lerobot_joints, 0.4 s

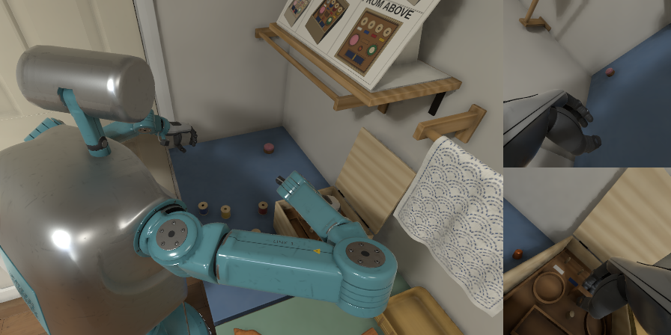R joints 121 69 -122 129 45 -79 101, 493 -350 105, 4 -3 -100, 84 -54 5, 6, tips 16 37 123, 21 57 125, 5 59 124. L joints 36 46 -29 137 24 -88 47, 493 221 105, 18 -2 -98, -98 6 -18, 28, tips 15 -25 124, 21 -68 125, 4 -68 125. Torso joints 209. Base. Camera -71 -524 807, 59 46 -67, 62 -78 2
{"right_j1.pos": 120.5, "right_j2.pos": 69.4, "right_j3.pos": -121.9, "right_j4.pos": 129.1, "right_j5.pos": 44.6, "right_j6.pos": -79.2, "right_j7.pos": 101.2, "right_grip.pos": 6, "right_thumb_x.pos": 15.6, "right_thumb_y.pos": 37.1, "right_thumb_z.pos": 122.9, "right_index_x.pos": 21.4, "right_index_y.pos": 57.3, "right_index_z.pos": 124.6, "right_middle_x.pos": 4.5, "right_middle_y.pos": 58.7, "right_middle_z.pos": 123.9, "left_j1.pos": 36.1, "left_j2.pos": 46.3, "left_j3.pos": -29.2, "left_j4.pos": 136.9, "left_j5.pos": 24.1, "left_j6.pos": -88.1, "left_j7.pos": 47.3, "left_grip.pos": 29, "left_thumb_x.pos": 14.9, "left_thumb_y.pos": -25.5, "left_thumb_z.pos": 124.4, "left_index_x.pos": 20.8, "left_index_y.pos": -68.0, "left_index_z.pos": 125.2, "left_middle_x.pos": 4.3, "left_middle_y.pos": -68.1, "left_middle_z.pos": 125.4, "t1.pos": 208.7, "forward.pos": 0.0, "left.pos": 0.0, "turn_left.pos": 0.0}

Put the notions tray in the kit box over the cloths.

{"right_j1.pos": 119.9, "right_j2.pos": 69.3, "right_j3.pos": -121.7, "right_j4.pos": 129.0, "right_j5.pos": 44.2, "right_j6.pos": -79.1, "right_j7.pos": 101.3, "right_grip.pos": 0, "right_thumb_x.pos": 20.9, "right_thumb_y.pos": 66.3, "right_thumb_z.pos": 108.8, "right_index_x.pos": 19.3, "right_index_y.pos": 32.0, "right_index_z.pos": 111.1, "right_middle_x.pos": 4.4, "right_middle_y.pos": 49.6, "right_middle_z.pos": 119.6, "left_j1.pos": 36.1, "left_j2.pos": 46.3, "left_j3.pos": -29.2, "left_j4.pos": 136.9, "left_j5.pos": 24.1, "left_j6.pos": -88.1, "left_j7.pos": 47.3, "left_grip.pos": 29, "left_thumb_x.pos": 15.0, "left_thumb_y.pos": -25.2, "left_thumb_z.pos": 124.4, "left_index_x.pos": 20.8, "left_index_y.pos": -68.1, "left_index_z.pos": 125.1, "left_middle_x.pos": 4.3, "left_middle_y.pos": -68.0, "left_middle_z.pos": 125.4, "t1.pos": 208.7, "forward.pos": -0.1, "left.pos": 0.0, "turn_left.pos": 0.0}
